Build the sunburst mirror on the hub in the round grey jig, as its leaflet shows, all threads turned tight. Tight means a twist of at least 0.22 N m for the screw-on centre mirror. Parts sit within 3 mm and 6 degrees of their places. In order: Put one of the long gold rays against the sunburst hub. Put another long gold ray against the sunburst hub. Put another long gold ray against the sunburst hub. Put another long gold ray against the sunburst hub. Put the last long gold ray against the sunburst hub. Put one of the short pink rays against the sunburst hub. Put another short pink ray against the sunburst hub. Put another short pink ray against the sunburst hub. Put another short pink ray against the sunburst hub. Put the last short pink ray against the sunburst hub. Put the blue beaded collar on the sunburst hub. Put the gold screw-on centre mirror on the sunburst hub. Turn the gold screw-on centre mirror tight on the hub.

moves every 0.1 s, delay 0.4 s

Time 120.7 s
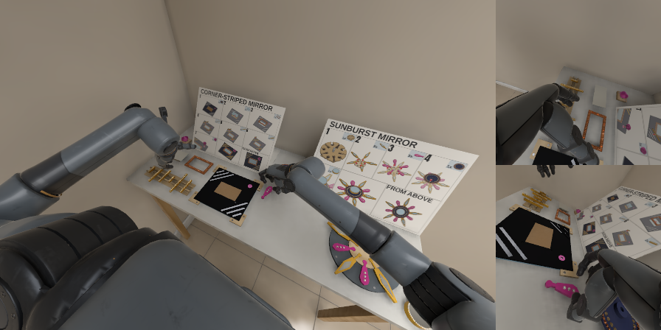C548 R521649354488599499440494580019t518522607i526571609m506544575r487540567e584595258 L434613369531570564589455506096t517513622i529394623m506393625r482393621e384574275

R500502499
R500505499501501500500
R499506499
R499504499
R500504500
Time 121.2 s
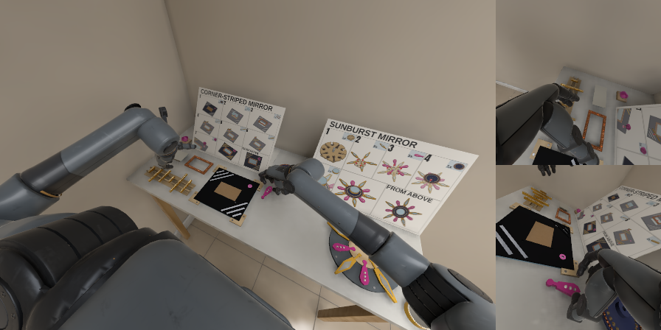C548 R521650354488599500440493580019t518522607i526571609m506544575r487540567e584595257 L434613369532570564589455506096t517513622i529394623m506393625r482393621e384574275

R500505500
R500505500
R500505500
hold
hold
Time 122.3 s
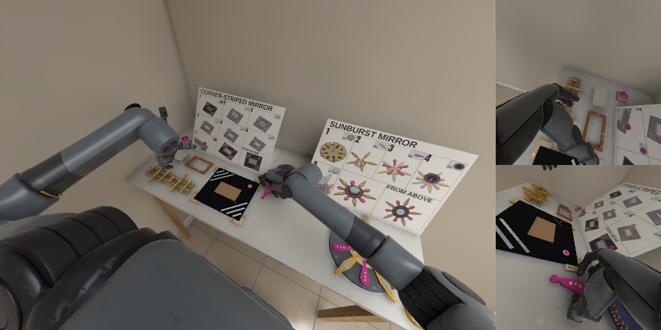C548 R521655354488599500441493580019t518522608i526571609m506544575r487540567e582597256 L434613369532570564589455506096t517513622i529394623m506393625r482393621e384574275

Rt500502500i500495500
Rt500499500i500499499
Rt500501499i500498498m500500499r500500499
Rt500502499i500497498m500500497r500500497
Rt500504499i500496499
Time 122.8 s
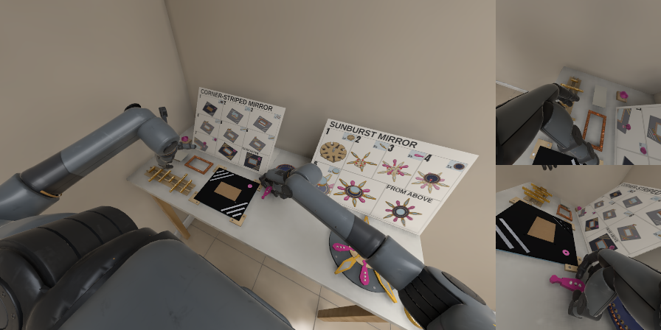C548 R521655354488599500441493580010t518527608i525563609m506544575r487540567e582597256 L434613369532570564589455506096t517513622i529394623m506393625r482393621e384574275

Rt500504499m500500497r500500497
Rt501505498i500495498m500500497r500500497
Rt501503499i500496499m500500497r500500497
R500495500t501502499m500500497r500500497
R500486500m500500497r500501498
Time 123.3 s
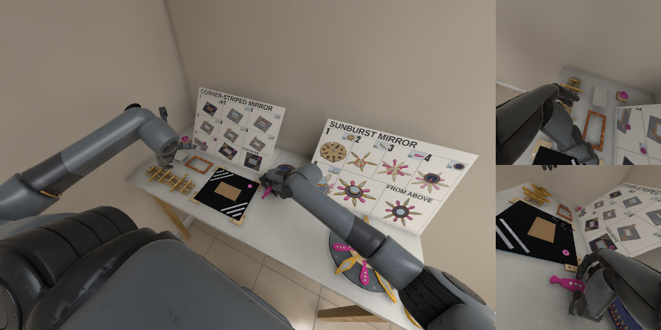C548 R521655354488599501441493580009t517527608i525562609m506544572r487540564e582597257 L434613369532570564589455506096t517513622i529394623m506393625r482393621e384574275

R502472499500501499500
R504460495500503499500t500502499
R513462487500507500500
R525476477499514499500t501503499
R534489470499519499500i500495497m500501499r500501499
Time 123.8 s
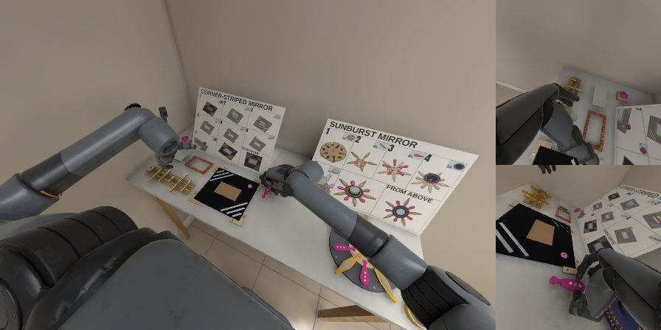C548 R521650354489599500441493580009t517528608i525562610m506544568r487541560e583597256 L434613369532570564589455506096t517513622i529394623m506393625r482393621e384574275

R537497468499521499500t501504498i500494497m500501498r500501498
R538501467499522499500t501505498
R538501467499521499500i500493497m500500498r500501498
R537501467499521499500e513506459
R537501467499522499500
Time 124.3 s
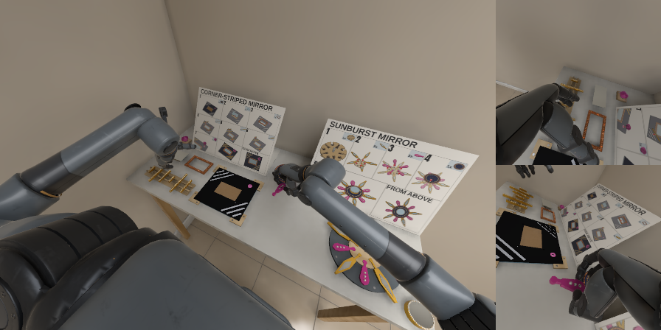C548 R535637342491600503465494594009t517528608i525562610m506545566r487542559e596599242 L434613369532570564589455506096t517513622i529394623m506393625r482393621e384574275

R538502466499522499500m500500499
R538502466499521499500
R538502466499521499500
R537501467500521499500
R537501467500522499500e501497463
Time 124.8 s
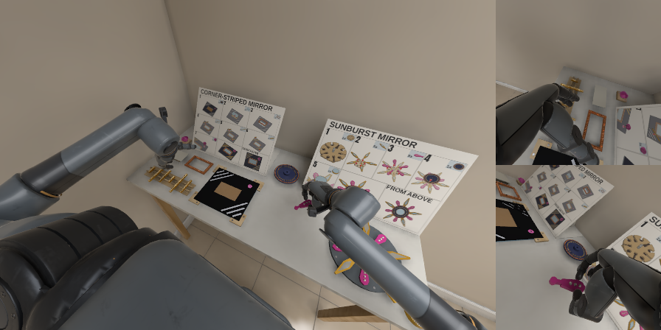C548 R553637326493600505501495600009t517528608i525562610m506545564r486543557e601602223 L434614369532570564589455506096t517513622i529394623m506393625r482393621e384574275

R538501467500522500500e501495464
R538501467500522500500e499495465
R538502466500522499500e497494466
R537501467500521499500
R537501467500521500500
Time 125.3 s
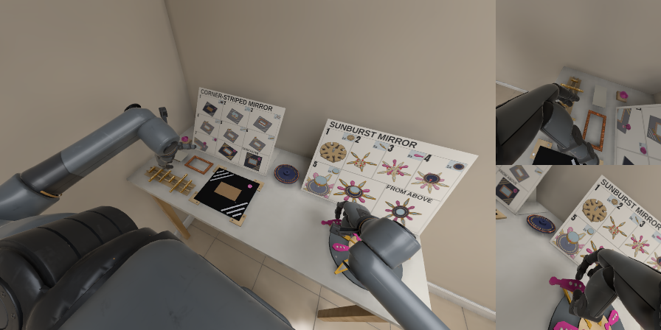C548 R574636308497600508540494591009t517528608i525562610m506545563r486543557e603603201 L434614369532570564589455506096t517513622i529394623m506393625r482393621e384574275

R538501467501522500500
R538502467501522500500
R533509470501519500500e492492476
R526522477500515500500e492496482
R517528486500509500500
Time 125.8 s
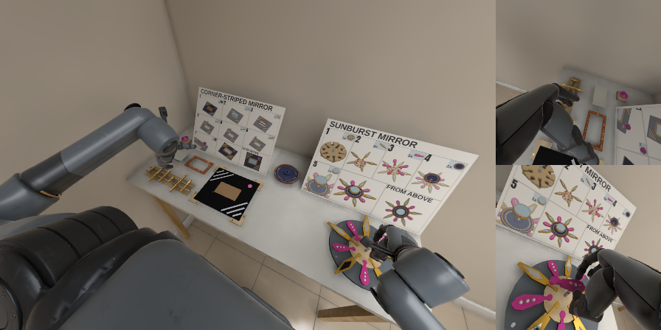C548 R595636290500600510573493568009t517528608i525562610m506545563r486543557e601599183 L434613369532570564589455506096t517513622i529394623m506393625r482393621e384574275

R507525494500504500500t501502499i500496498
R501517498m500500502r500499501
R500509500m500500503r500499502
R500504500
Rm500500502r500499502
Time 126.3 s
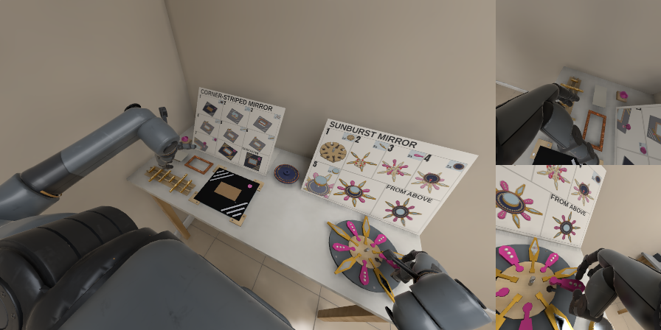C548 R608645278502599511588493546009t517528608i525562610m506545563r486543557e596597171 L434613369532570564589455506096t517513622i529394623m506393625r482393621e384574275

hold
hold
R500500499500501500500
R500502498500502500500
R500503498500503500500
R500503498
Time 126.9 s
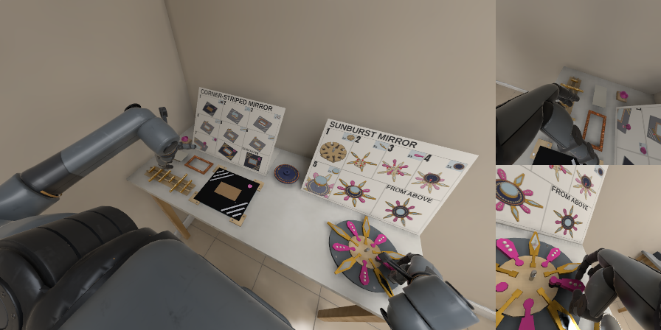C548 R608649278503599511589493546009t518528608i525562610m506544567r487541559e595598171 L434613369532570564589455506096t517513622i529394623m506393625r482393621e384574275

R500503499500501500500
R500503500
R500503500
R501503500
R501503500
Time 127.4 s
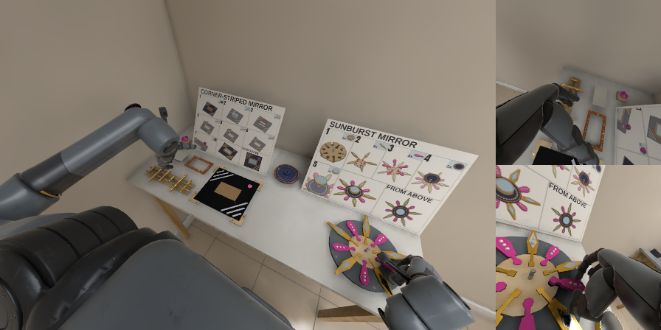C548 R608650277503599511590493543009t518528608i525562610m506544567r487541560e594599171 L434613369532570564589455506096t517513622i529394623m506393625r482393621e384574275

R500503500
R500503500
hold
hold
Ri500495497
